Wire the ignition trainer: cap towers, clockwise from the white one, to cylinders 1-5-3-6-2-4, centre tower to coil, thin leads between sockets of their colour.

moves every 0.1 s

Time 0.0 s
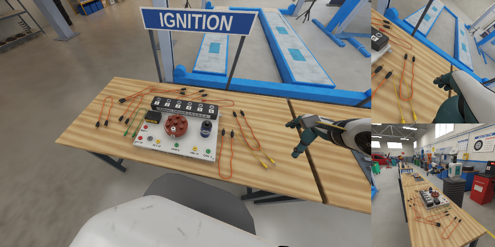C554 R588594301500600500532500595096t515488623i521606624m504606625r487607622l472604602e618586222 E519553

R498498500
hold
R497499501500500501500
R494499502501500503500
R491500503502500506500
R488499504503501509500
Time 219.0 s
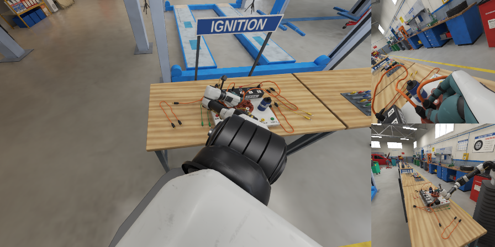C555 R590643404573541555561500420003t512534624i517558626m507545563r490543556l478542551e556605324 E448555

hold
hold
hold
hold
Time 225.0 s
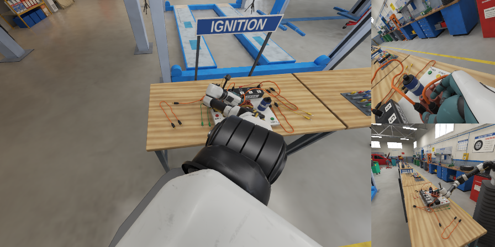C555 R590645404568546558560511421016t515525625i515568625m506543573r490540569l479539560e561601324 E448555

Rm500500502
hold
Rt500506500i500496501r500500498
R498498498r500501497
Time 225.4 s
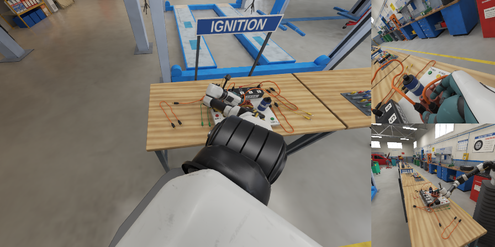C555 R590645404568545558560511421014t515526625i515568625m506543574r490539569l479539560e561601324 E448555

Rt500506500i500495500
R498498498t500505500i501493500
Rt500505500i501493500
Rt500505500i501494500
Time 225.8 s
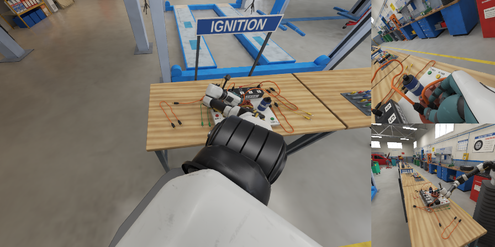C555 R589645404568545558560511421003t516534625i516560626m506543574r490540566l479539560e561601324 E448555

Rt500505499i500499499
Rt500505498i501492498
Rt501513496i502485495m500500497r500500497l500500498
Rt501519493i503477492l501500497
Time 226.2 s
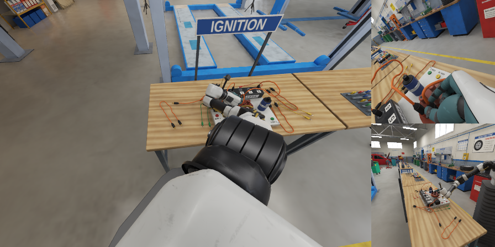C555 R589645404568545558560511421000t515536624i516558626m506543573r490540565l479539559e561601324 E448555

Rt502521492i504477491m500500497r500500497
Rt502522491i504477490m500500497r500500497l501501497
Rt503525489i505474488m500500497r500500497
Rt502523491i504477490m500500497r500500497l500500498
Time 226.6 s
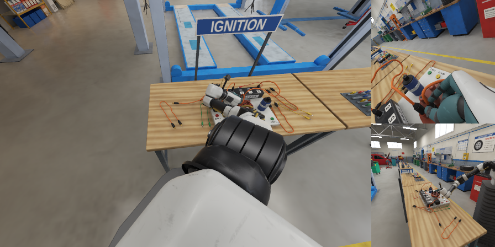C555 R589645404568546558560511421000t515537624i517557626m506543569r490540561l479540555e561601324 E448555

R499499499t501516494i502483493m500500497r500500497l500500498
R499500500t501515495m500500497l500500498
R499502500m500500497r500501497l500501498
R499505500t501519493i502480492m500500497l500501498
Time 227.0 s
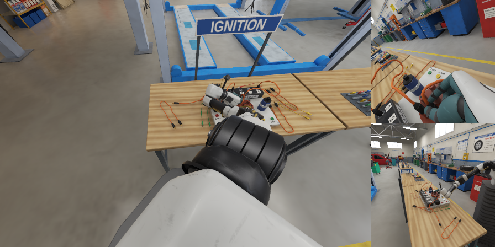C555 R589645404568545558560511421000t516536624i517557626m506544566r490540559l479540553e560602324 E448555

R498507500t502523491i503477490
R498509500t502526489i504474488m500501498r499501499l500501499
R498512500t503529487i506471486l500501499
R498514500t503532485i506468483m500501499
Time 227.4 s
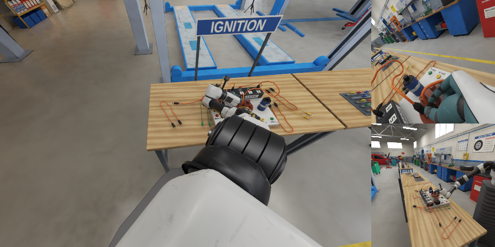C555 R590646406569543558560511421000t516536624i517556626m506544563r490542557l478542551e558603326 E448555

R497516500t503534484i506467482r500501499
R497517501
R497514501t503534483r500502499
R497514500
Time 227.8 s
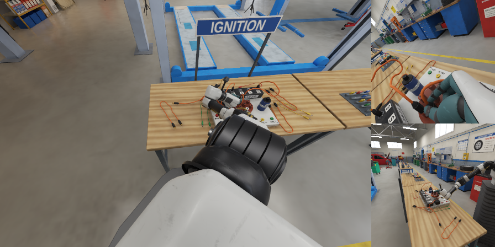C555 R590647406569543558560511421000t517536624i518556626m506545563r490543556l478542551e556605326 E448555

hold
hold
R499505500t502533484i504467482
R500498499t500522490i502478489m500499503r500498502l500499501
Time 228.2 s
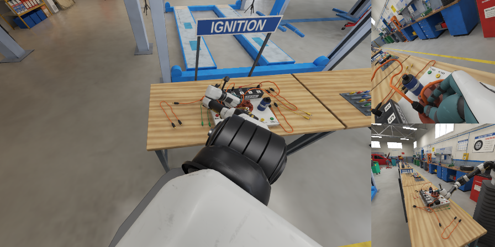C555 R590647406569544558560511421000t517537624i518556626m506545563r490543556l478542551e557604325 E448555

R500497499t499502498i500498497m500500506r500496504l501499503
Rt498489500i498511500m500499510r500499506l501498508
Rt498487500i496513499m500499508r500499505l501499505
Rt498486501i497513500m500500505r500500504
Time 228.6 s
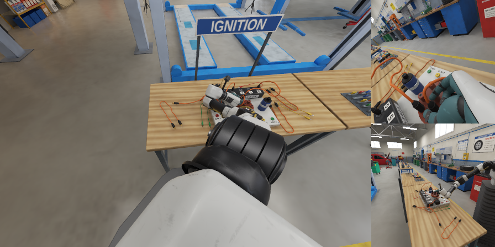C555 R589647404568546558560511421013t515527624i516566625m507543573r490541562l479540557e559602323 E448555

Rt499494501i497509500r500500502l500500502
Rt500499500i498506500r500500502
Rr500500502
Rr500500502
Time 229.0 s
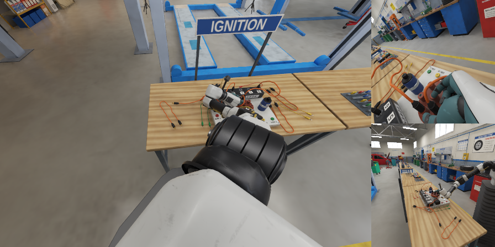C555 R589647404568546558560511421019t515524624i514572625m507544574r490540565l479540559e560602323 E448555

Ri500501500r500500502l500499501
Ri500500501
Ri500499500
Ri500498500
R499497498
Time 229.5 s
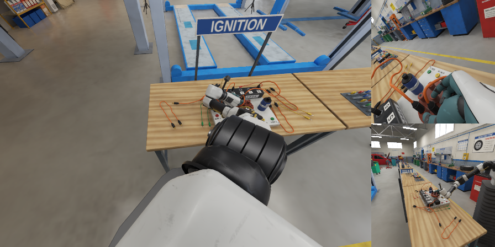C555 R589647404568546558560511421018t515524624i514571625m507544574r490540566l478539560e560602323 E448555

R496492496i500498500
R493485493
R492478492
R493475492
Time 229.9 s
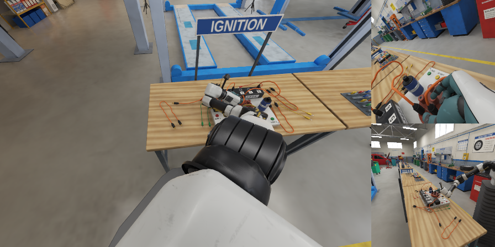C555 R587642402568546558560511421017t515524624i515568625m507544574r490540566l478539560e564599323 E448555

R495475494
R498477496
R500478497i500503500
R500478496
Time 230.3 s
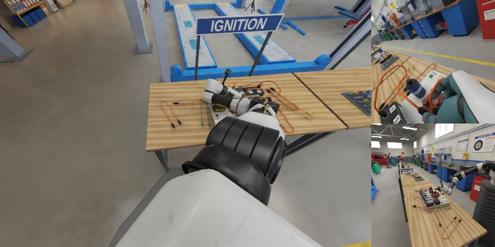C555 R586635401567547558560512421017t515524624i514569626m507544574r490540566l478539560e570589324 E448555

R499481495i501501500
hold
Ri501498499
Ri502497499
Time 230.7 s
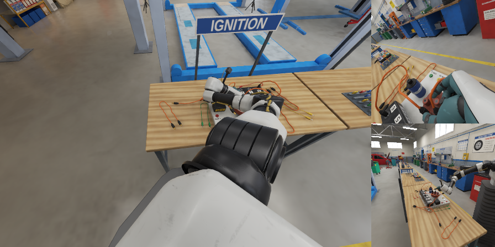C555 R585634401566547558560512421019t515524624i514572626m507544574r490540566l478539560e571586325 E448555

hold
Ri502496498
R501490496
R502500498i502495498
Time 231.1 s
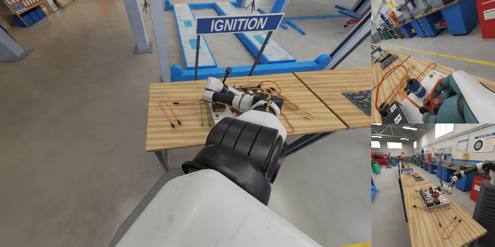C555 R586635401566547558560512421018t515524624i514571626m507544574r490540566l478539560e571587325 E448555

R502507498
R502511497i502496499
R503512498
R504512499i501500500
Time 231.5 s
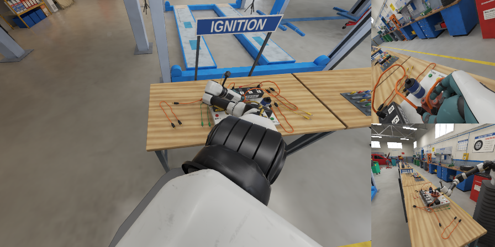C555 R587639403568545558560512421016t515524624i516566624m507544574r490540566l478539560e566597325 E448555

R502509500i500501500
Ri500502500
Ri499502501
Ri499502501
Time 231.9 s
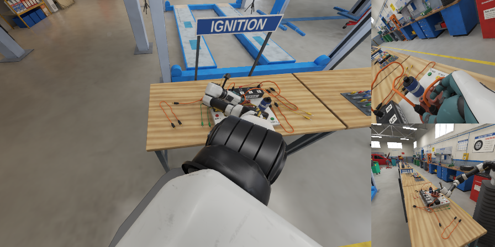C555 R588642403568546558560511421016t515524624i516567625m507544574r490540566l478539560e564599324 E448555

Ri499502501
hold
R500498499
B500502500
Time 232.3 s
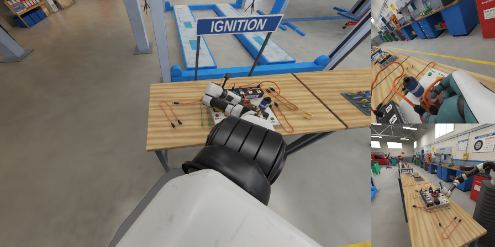C555 R588642403568545558560511421017t515524624i515569625m507544574r490540566l478539560e564599324 E448555

B501505500
B501507500
B502508500
B502510500
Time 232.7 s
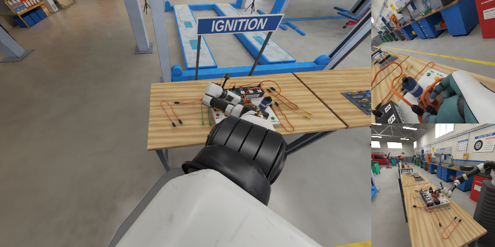C555 R588642403568546558560511421017t515524624i515569625m507544574r490540566l478539560e564599324 E448555

B502512500
Rr500499500 B503513500
Ri499501500 B503514500
B503515500
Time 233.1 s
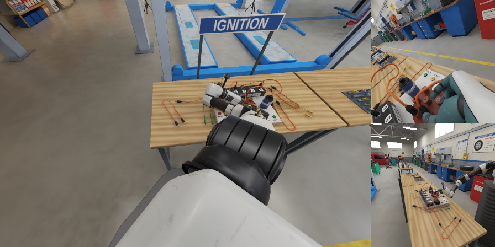C555 R588642403568546558560511421017t515524624i515569625m507544574r490540566l478539560e564599323 E448555

Rm499500501 B503515500
Rr500501500 B503516500
B503516500
B503516500
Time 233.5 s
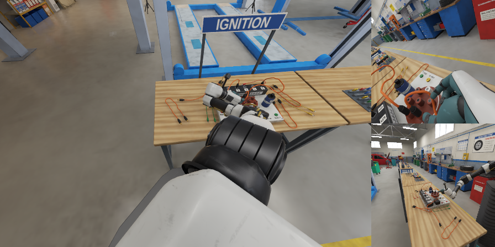C555 R588642403568546558560511421017t515524624i515569625m506544574r490540566l478539560e564599324 E448555

B503515500
B503515500
B503514500
B503512500
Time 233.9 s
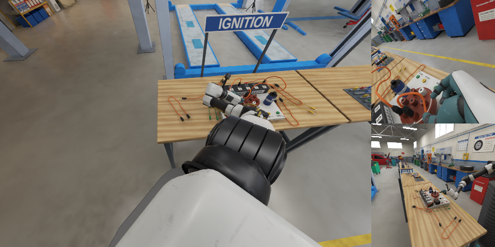C555 R588642403568546558560511421017t515524624i515569625m506544575r490540566l478539560e564599324 E448555

B502511500
B502510500
B502508500
B501506500
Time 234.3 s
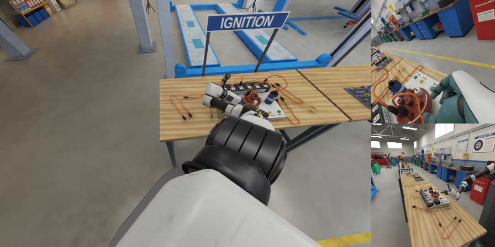C555 R588642403568546558560511421017t515524624i515569625m506544575r490540566l478539560e564599324 E448555

B501504500
B500502500
hold
hold
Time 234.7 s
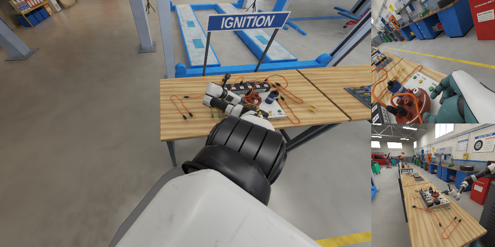C555 R589642403568546558560511421017t515524624i515569625m506544575r490540566l478539560e564599324 E448555

hold
hold
hold
R490495503503503506500
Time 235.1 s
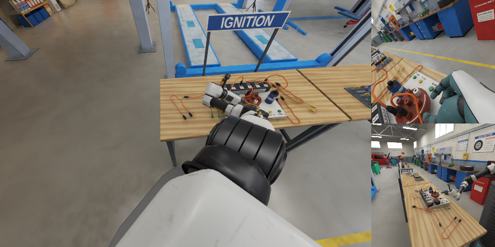C555 R588642403568546558560511421017t515524624i515569625m506544575r490540566l478539560e564599324 E448555

R480492507506506512500
R470489512509509518500
R464488514510512523500
R460486516511513526500
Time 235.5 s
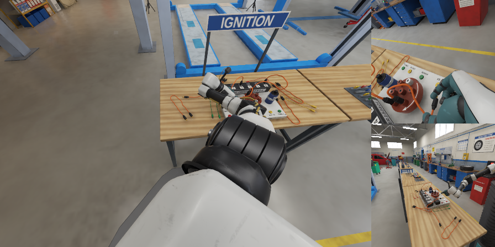C555 R577640407563555555544534417017t515524624i515569625m506544575r490540566l478539560e561595330 E448555

R459485517512513527500
R460486516512513526500
R463488514511513524500
R471494510510510520500
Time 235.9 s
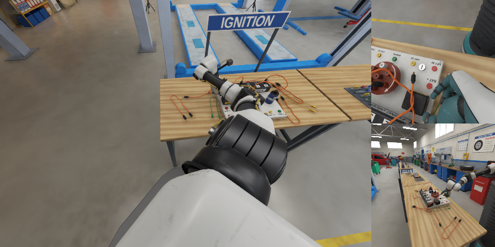C555 R560635415550567555510558419017t515524624i515569625m506544575r490540566l478539560e558587336 E448555

R480499507508508516500
R490506503505505510500
R497510500502502505500
R500507498
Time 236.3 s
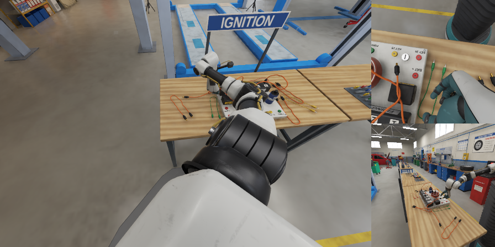C555 R554638417544570556493565424017t515524624i515569625m506544575r490540566l478539560e559585337 E448555

R500501498
hold
R500498498
R498499498500501501500
R490500496500505503500
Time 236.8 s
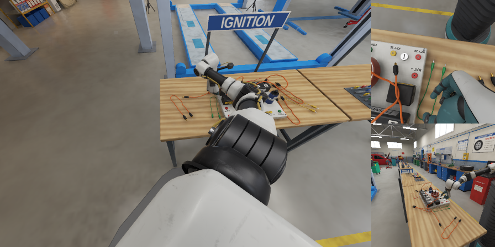C555 R554639417543571556492565424017t515524624i515569625m506544575r490540566l478539560e559585337 E448555

R478501494499511505500
R467503493499518507500
R457505492498522510500
R451506491498525511500
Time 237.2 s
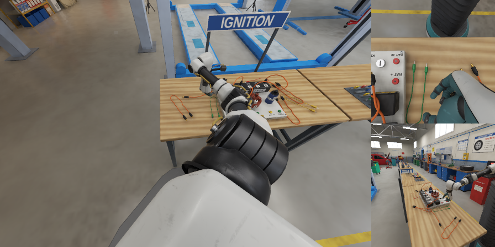C555 R541641414547577544468561427017t515524624i515569625m506544575r490540566l478539560e548591338 E448555

R447506490498528512500
R447506489498529513500
R448506489498530513500
R448507489498530513500
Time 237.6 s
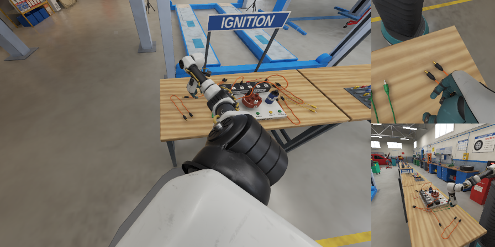C555 R522644410547585523435551444017t515524624i515569625m506544575r490540566l478539560e535594340 E448555

R448507490498529513500
R448507489498530514500
R448507489498530514500
R449507488498529513500
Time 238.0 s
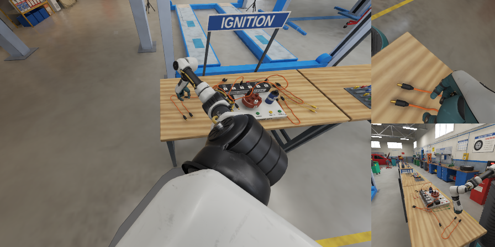C555 R499648405535594502409534478017t515524624i515569625m506544575r490540566l478539560e531597338 E448555

R449508488498530513500
R449508488498530514500
R450508488498529514500
R454507489498527512500
